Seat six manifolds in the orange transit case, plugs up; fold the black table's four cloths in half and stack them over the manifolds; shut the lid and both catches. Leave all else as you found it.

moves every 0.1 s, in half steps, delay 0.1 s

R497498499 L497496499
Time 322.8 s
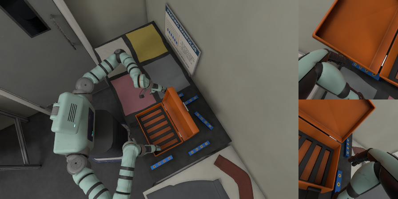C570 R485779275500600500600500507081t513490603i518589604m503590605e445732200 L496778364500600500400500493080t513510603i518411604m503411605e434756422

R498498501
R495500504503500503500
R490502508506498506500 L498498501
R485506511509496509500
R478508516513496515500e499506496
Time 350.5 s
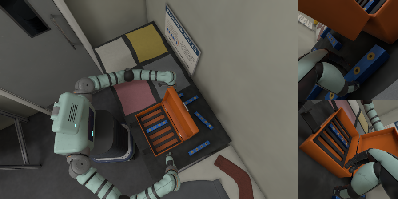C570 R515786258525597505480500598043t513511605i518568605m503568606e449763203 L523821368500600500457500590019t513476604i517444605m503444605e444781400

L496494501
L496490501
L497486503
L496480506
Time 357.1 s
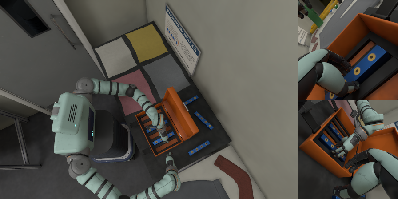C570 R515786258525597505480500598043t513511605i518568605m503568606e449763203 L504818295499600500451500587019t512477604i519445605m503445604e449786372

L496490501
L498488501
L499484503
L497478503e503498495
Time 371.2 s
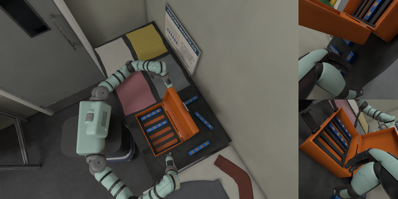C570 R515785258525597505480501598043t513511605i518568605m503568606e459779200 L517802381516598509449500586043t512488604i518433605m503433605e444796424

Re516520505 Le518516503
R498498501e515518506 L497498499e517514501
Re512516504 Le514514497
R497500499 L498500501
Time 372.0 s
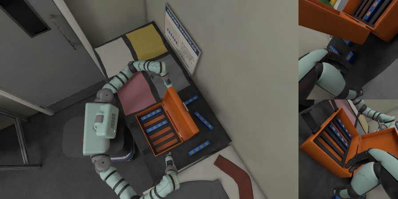C570 R515786258525597505480500598043t513511605i518568605m503568606e463785200 L517802381516598509450501586043t512488604i518433605m503433605e448801426

hold
hold
L503500497
L511500496
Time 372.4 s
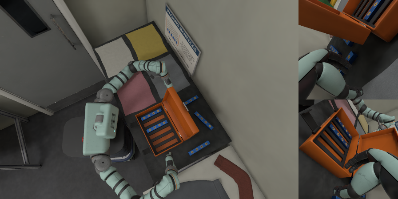C570 R515786258525597505480500598043t513511605i518568605m503568606e463785200 L517802381516598509450501586043t512488604i518433605m503433605e448801426

L521500493
L528502489
L537504485500500500500
L546504485
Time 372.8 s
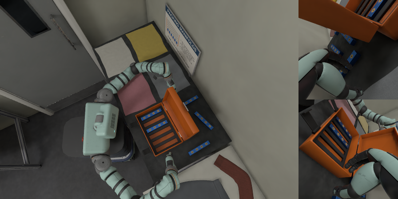C570 R515786258525597505480500598043t513511605i518568605m503568606e463785200 L523803379515598508450500586043t512488604i518433605m503433605e452801423

L547504484
L547502484
L544504481502500499500
L540506480
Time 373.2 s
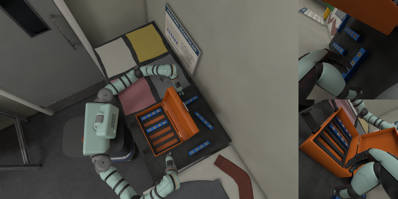C570 R515786258525597505480500598043t513511605i518568605m503568606e463785200 L534804376514599508450500586043t512488604i518433605m503433605e459800415

L537506477
L534508476
L529510473
L525510473
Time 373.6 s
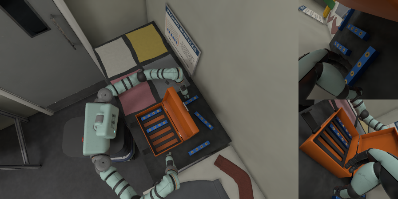C570 R515786258525597505480500598043t513511605i518568605m503568606e463785200 L542807371514599509450499587043t512488604i518433605m503433605e465799406

L525510473
L523512473
L520512477
L515514480
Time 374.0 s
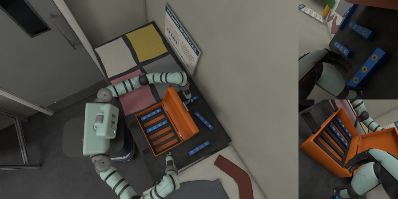C570 R515786258525597505480500598043t513511605i518568605m503568606e463785200 L548810364514599509450499587043t512488604i518433605m503433605e469798399

L508514487
L502512493
L499508496
L497504499
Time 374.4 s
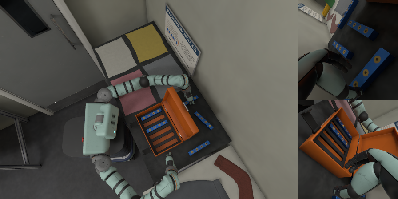C570 R515786258525597505480500598043t513511605i518568605m503568606e463785200 L550813362515599509450499586043t512488604i518433605m503433605e470799396

hold
L496498501
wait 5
L497498503
hold
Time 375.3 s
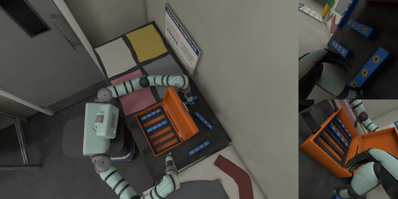C570 R515786258525597505480500598043t513511605i518568605m503568606e463785200 L551814362515598509450500586043t512488604i518433605m503433605e470800396

L496496501
hold
R498496501
L496498501
L496502501
L496506499
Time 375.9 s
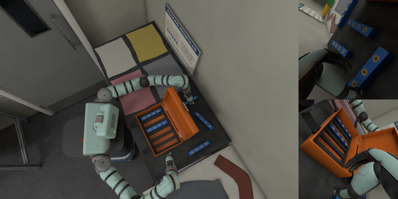C570 R515786258525597505480500598043t513511605i518568605m503568606e463785200 L551814362515598509450500586043t512488604i518433605m503433605e470800396

L496510499
L496514501
L496516501
L496514499497500499500t500499500i500501500m500501500
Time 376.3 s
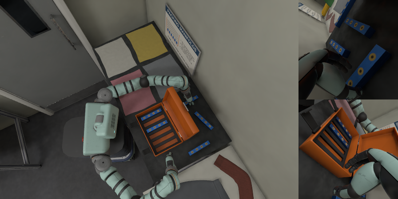C570 R515786258525597505480500598043t513511605i518568605m503568606e463785200 L550817362515598509450499586043t512488604i518433605m503433605e470802397

L496512499
L496510501500500500500t500497500i500502500
L496506501t500499500i500501500m500501500
hold
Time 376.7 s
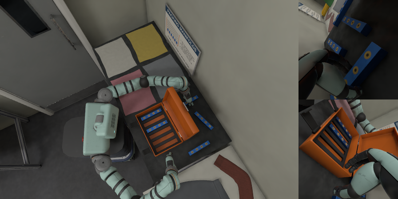C570 R515786258525597505480500598043t513511605i518568605m503568606e463785200 L550820362515598509450500586040t512487604i518434605m503433605e469805397

hold
Lt500498500i500503500m500503500
Lt500492500i500509500m500508500
Lt500488500i500512500m500512500
Lt500494500i500506500m500506500
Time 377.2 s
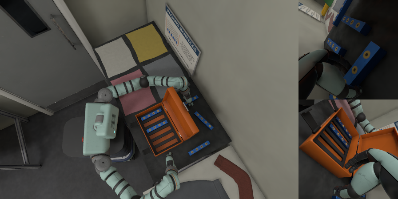C570 R515786258525597505480500598043t513511605i518568605m503568606e463785200 L550821362515598509450500586035t513485604i518437606m504437605e469805398

Lt501494498i500504498m500501499
Lt501486496i499509497m500502498
Lt503476491i499515494m500506497
Lt502477491i499516494m500507497
L497496499t503475490i500519493m500510497
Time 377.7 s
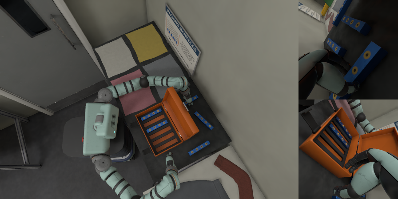C570 R515786258525597505480500598043t513511605i518568605m503568606e463785200 L550821362515599509450500586020t513476604i517444605m503443604e469805398

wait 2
Li498518494
hold
L496496501
L496494501
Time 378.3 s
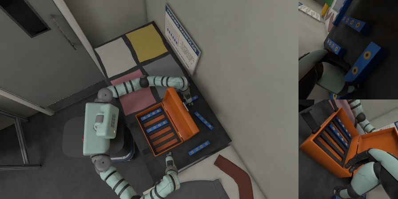C570 R515786258525597505480500598043t513511605i518568605m503568606e463785200 L550821362515598509450500586019t513476604i517444605m503444605e469805397

L496490501
L497484503
L493480504
L489478510
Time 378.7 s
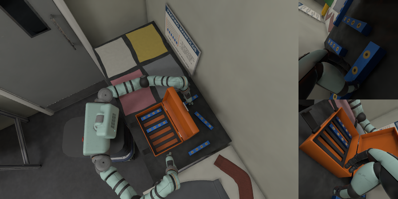C570 R515786258525597505480500598043t513511605i518568605m503568606e463785200 L550819362515599509450500586019t513476604i516444605m503444604e469804397

L484476516
L477476527t501475489
L470478537
L465480546
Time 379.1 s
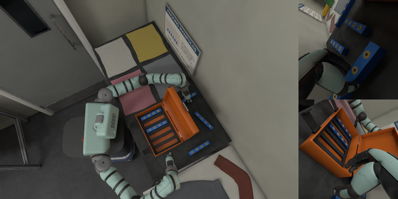C570 R515786258525597505480500598043t513511605i518568605m503568606e463785200 L547815367515598509450500586019t513476604i516444605m503444605e468803401

L461482549
L461482549
L461482547
L455482541
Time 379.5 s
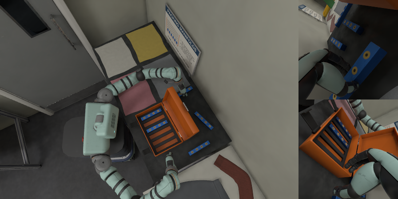C570 R515786258525597505480500598043t513511605i518568605m503568606e463785200 L539812377516598509450500586019t512476603i516444605m503444605e462804411

L448480532
L442480522
L435478513
L431478508
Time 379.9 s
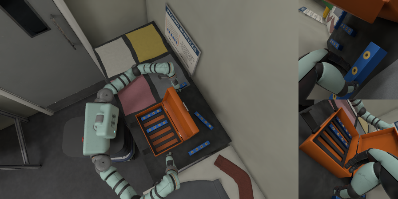C570 R515786258525597505480500598043t513511605i518568605m503568606e463785200 L528808383516598509450500586019t512476603i516444605m503444605e454803420

L431478502e464498531
L430480494499502503500
L432482487
L435482477499502503500
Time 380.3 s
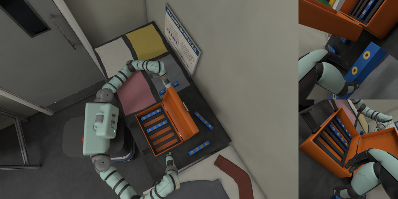C570 R515786258525597505480500598043t513511605i518568605m503568606e463785200 L513805383516598509450500587019t512476603i516444605m503444605e445802429

L437482468499504503500
L437482464501504502500
L437482464500504500500
L439482461498504501500
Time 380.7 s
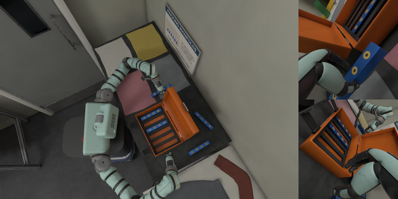C570 R515786258525597505480500598043t513511605i518568605m503568606e463785200 L499802376516598509452500588019t512476603i516444605m503444605e438799433

L442484458499504503500e498490501
L445484455499504503500
L446484451
L449484448
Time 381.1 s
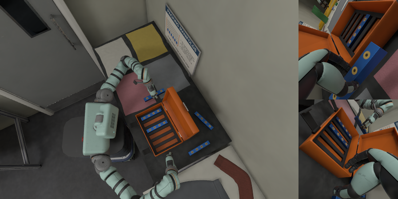C570 R515786258525597505480500598043t513511605i518568605m503568606e463785200 L487799367515598508454500589019t512476603i516444605m503444605e435795435

L452484446
L462486443t501475490
L474488441
L489490436
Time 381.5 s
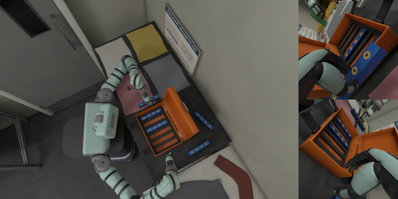C570 R515786258525597505480500598043t513511605i518568605m503568606e463785200 L478797355515598508454500589019t512476603i516444605m503444605e438790433

L504492431e566498452
L516494429e571504442
L526496428
L528498427
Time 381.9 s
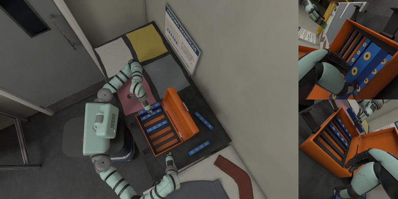C570 R515786258525597505480500598043t513511605i518568605m503568606e463785200 L480796340515599508454499589019t511476603i516445605m503444605e452788423

L529498429
L532500430
L533504430
L532508432
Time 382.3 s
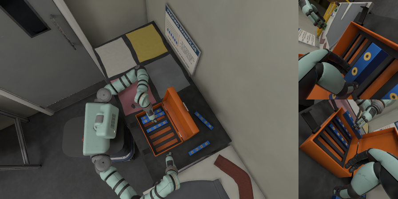C570 R515786258525597505480500598043t513511605i518568605m503568606e463785200 L488797325514599508454499589019t511476603i516445605m503444605e463787409

L531510435e535522434
L529514442
L525520449
L517526463
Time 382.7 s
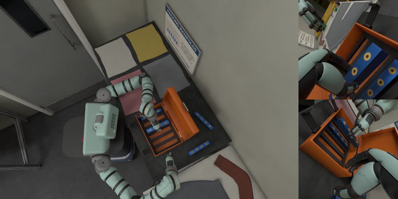C570 R515786258525597505480500598043t513511605i518568605m503568606e463784200 L495801311514599508454499589019t510476603i516445605m503444605e471789395

L513530475
L508530487
L502530493t504475490
L499524498
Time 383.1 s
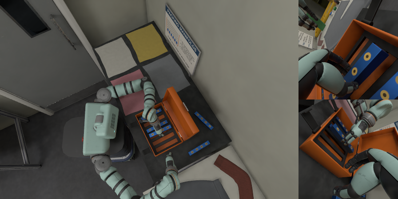C570 R515786258525597505480500598043t513511605i518568605m503568606e463784200 L498808306515599508454500589019t510476603i516445605m503443605e473794389

L498518501
L496512501
L496506501
hold
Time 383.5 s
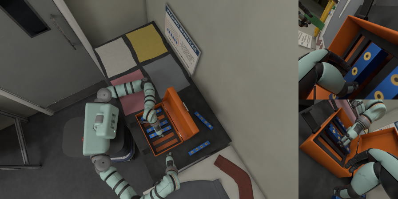C570 R515786258525597505480500598043t513511605i518568605m503568606e463784200 L498813305515599508454500589019t511476604i516445605m503444605e473798390

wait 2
L497496503
hold
L498496501
L498498501
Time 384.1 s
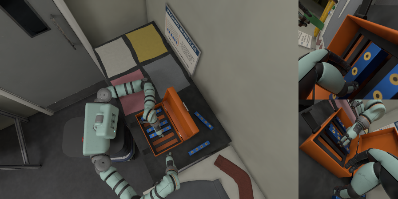C570 R515786258525597505480500598043t513511605i518568605m503568606e463785200 L498813305515599508454500589019t511476604i516445605m503444605e473799390

L496500501500498500500
L496502501
L497502503500498500500
L497504503500496500500
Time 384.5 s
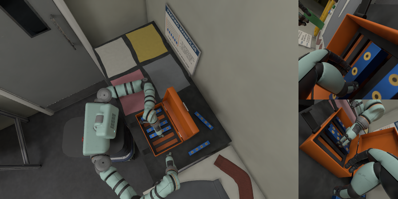C570 R515786258525597505480500598043t513511605i518568605m503568606e463785200 L498814305515599508454500589019t511476604i516445605m503444605e473799390

L496504501
L496506501
L496506501
L498504501
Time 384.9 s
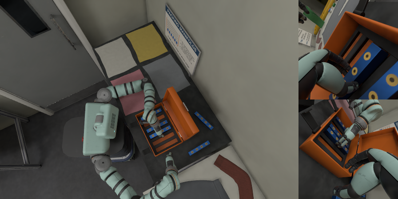C570 R515786258525597505480500598043t513511605i518568605m503568606e463785200 L498816305515599508452500588019t511476604i516445605m503444605e472800390

L498502501
L496500501
hold
hold
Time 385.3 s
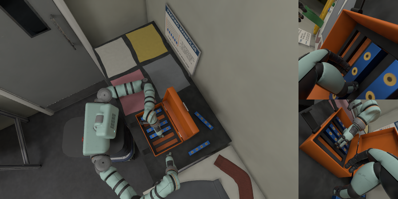C570 R515786258525597505480500598043t513511605i518568605m503568606e463785200 L498818305515599508452500588019t511476604i516445605m503444605e472801390

L499498503t503481494i500514496m500507498
Lt501493498i500505499m500502499
Lt500501500i500499500m500499500
Lt500501500i500498500
Lt500501500i500497500m500498500
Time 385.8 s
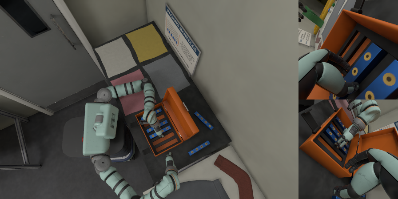C570 R515786258525597505480500598043t513511605i518568605m503568606e463785200 L498818305515599508452500588021t511478604i516444605m503443605e472802390

Lt500501500i500497500m500497500
Lt500503499i500495500m500496500
Li500495500m500498500
Li499495500
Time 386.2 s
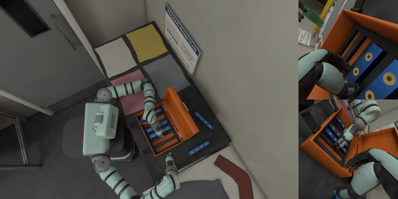C570 R515786258525597505480500598043t513511605i518568605m503568606e463785200 L498818306515599508452500588026t511480604i516442605m503440605e472802390

Lt500501500
L496496501
L496494501
L498490501t500501501i501500501
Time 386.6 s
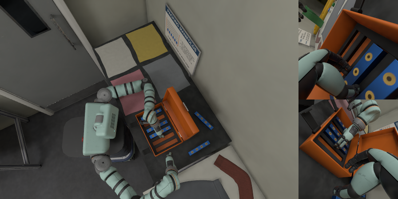C570 R515786258525597505480500598043t513511605i518568605m503568606e463785200 L498818306515599508452500588031t511482603i516437605m503439605e472801390

L498486501t501501501i502501501
L496482501t502501501m501499500e501502496
L497476503
L497470505t501501500i501500499m501498500
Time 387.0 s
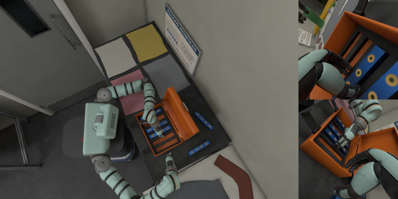C570 R515786258525597505480500598043t513511605i518568605m503568606e463784200 L498816305515599508452500588032t512483604i517438606m503439605e472800390

L494462506
L492454509t500502500i500498500m500498500
L491450516
L489446523t500502500i500497500m500498500
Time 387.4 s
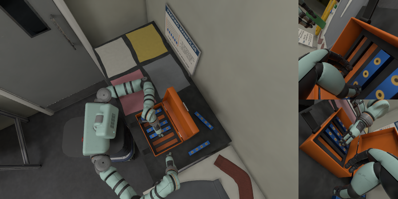C570 R515786258525597505480500598043t513511605i518568605m503568606e463784200 L497808306515599508452500588034t512484604i518438605m504437605e473795390

L484452533500498500500
L481460544500494500500t500502500i500498500m500498500
L477470556500494500500
L474478566500492500500t500502500i500499500e474494555
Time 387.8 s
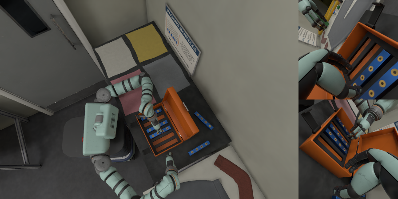C570 R515786258525597505480500598043t513511605i518568605m503568606e463784200 L494798313515599508450500587038t512486604i518435605m504435605e470787396

L473484570500492500500m500499500
L474486572500492500500t500502500i500499500m500499500
L472484573503490501500
L472484573503490501500i500499500m500499500
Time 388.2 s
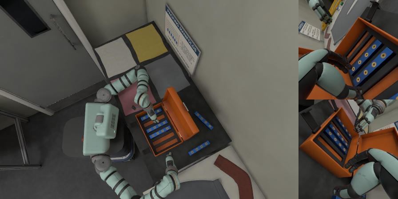C570 R515786258525597505480500598043t513511605i518568605m503568606e463785200 L489795328515598509445501584041t512488604i518434605m504434605e462785410

L474486572500492500500i500499500
L474490572500492500500
L474494574503490501500e441502551
L474494574503488501500e438504548
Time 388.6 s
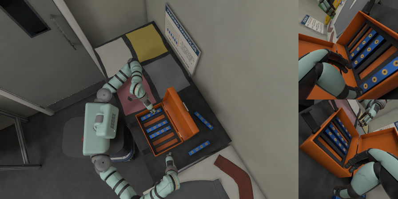C570 R515786258525597505480500598043t513511605i518568605m503568606e463785200 L483793344515598510440501580043t512489604i518433605m504433605e450782423

L476496573501490502500
L477498575501490502500
L477498575501488502500
L476498573501488502500
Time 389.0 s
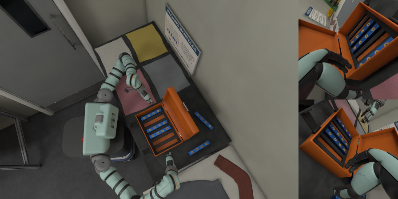C570 R515786258525597505480500598043t513511605i518568605m503568606e463785200 L478792361514598511434501575043t512489604i518433605m504433605e433782434

L479498564502490499500e403478524
L482498553502492499500e426486512
L486498539e466506505
L490500527501498502500e494524506
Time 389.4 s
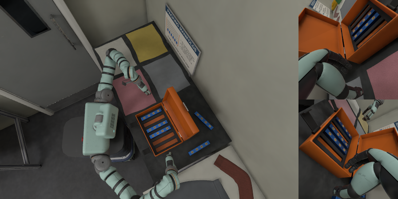C570 R515786258525597505480500598043t513511605i518568605m503568606e463785200 L474792375513598512428501570043t512489604i518433605m504433605e412778440

L493500517
hold
L494496502502498499500
L496496499
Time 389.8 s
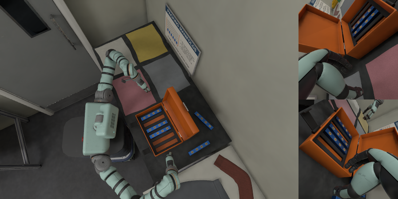C570 R515786258525597505480500598043t513511605i518568605m503568606e463785200 L473792378512598512428501569043t512489604i518433605m504433605e411782441

hold
hold
B501496504
B505486513
